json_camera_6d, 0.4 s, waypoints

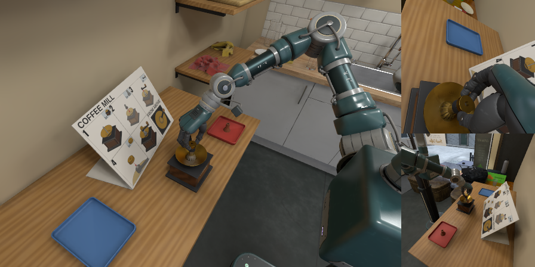R -29 35 709, -9 72 68, -82 34 -46, 22, tips 14 28 124, 23 65 125, 6 65 125, -10 43 56, -22 42 51. Base. Camera 675, 9 -73 -68
{"arm": {"position": [-0.029, 0.035, 0.709], "rotation": [0.566, 0.602, -0.564, -0.820, 0.337, -0.463], "gripper": 0.022, "thumb": [0.014, 0.028, 0.124], "index": [0.023, 0.065, 0.125], "middle": [0.006, 0.065, 0.125], "ring": [-0.010, 0.043, 0.056], "little": [-0.022, 0.042, 0.051]}, "base": [0.000, 0.000, 0.000]}

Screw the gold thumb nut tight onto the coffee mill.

{"arm": {"position": [-0.029, 0.035, 0.708], "rotation": [0.594, 0.590, -0.546, -0.799, 0.356, -0.484], "gripper": 0.021, "thumb": [0.014, 0.027, 0.124], "index": [0.023, 0.066, 0.125], "middle": [0.006, 0.066, 0.125], "ring": [-0.010, 0.043, 0.056], "little": [-0.021, 0.041, 0.051]}, "base": [0.000, 0.000, 0.000]}
